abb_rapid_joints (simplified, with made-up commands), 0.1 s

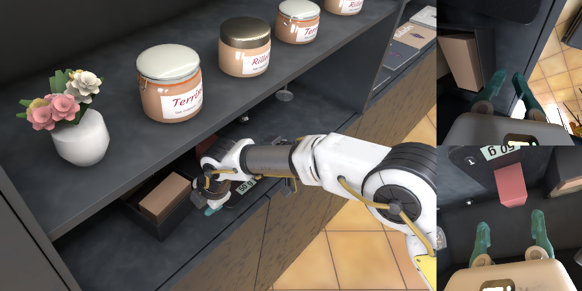R joints -68 53 -53 97 -18 -3 66, 609 32 139, 84 -1 -54, 1 100 0, 72. L joints -7 44 -13 79 13 44 77, 602 204 101, 24 1 -97, -97 5 -24, 11. Torso joints 691. Camera 249 519 763, 50 -50 -71, -71 -71 0
T_ROB_R: MoveAbsJ [-68.1,53.4,-52.7,97.2,-17.6,-3.0,66.0], v10, fine, tool0;
T_ROB_R: g_MoveTo 72.0;
T_ROB_L: MoveAbsJ [-6.5,44.1,-13.5,79.1,13.2,44.2,76.7], v10, fine, tool0;
T_ROB_L: g_MoveTo 11.2;
Set_torso [691.4];

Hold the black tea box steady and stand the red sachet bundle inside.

T_ROB_R: MoveAbsJ [-70.7,61.5,-57.9,93.0,-12.8,-5.0,68.9], v400, fine, tool0;
T_ROB_L: MoveAbsJ [-7.7,47.7,-15.5,74.4,14.2,44.5,83.7], v200, fine, tool0;
